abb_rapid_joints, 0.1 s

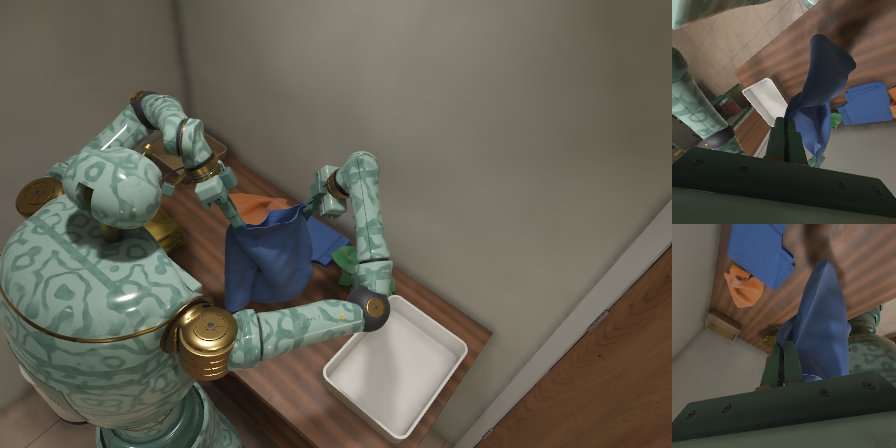R joints 88 37 -55 91 149 -120 -43, 493 -123 358, -12 54 -83, -63 -69 -35, 4. L joints 108 12 -60 120 130 -103 -79, 302 -74 429, 11 -51 -85, 71 64 -29, 3. Torso joints 320. Base. Camera -179 -615 1249, 57 34 -75, 61 -78 10
T_ROB_R: MoveAbsJ [88.5,36.5,-54.6,90.7,149.2,-120.2,-43.3], vmax, fine, tool0;
T_ROB_R: g_MoveTo 3.8;
T_ROB_L: MoveAbsJ [108.4,12.0,-60.2,120.1,130.2,-103.3,-78.5], vmax, fine, tool0;
T_ROB_L: g_MoveTo 2.8;
Set_torso [319.7];
Set_base [0.0,0.0,0.0];

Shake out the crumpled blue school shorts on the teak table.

T_ROB_R: MoveAbsJ [90.3,36.2,-54.4,92.2,148.1,-122.3,-45.2], vmax, fine, tool0;
T_ROB_R: g_MoveTo 6.2;
T_ROB_L: MoveAbsJ [108.1,10.9,-60.6,119.9,129.2,-101.4,-71.5], vmax, fine, tool0;
T_ROB_L: g_MoveTo 0.0;
Set_base [-0.1,0.0,0.0];
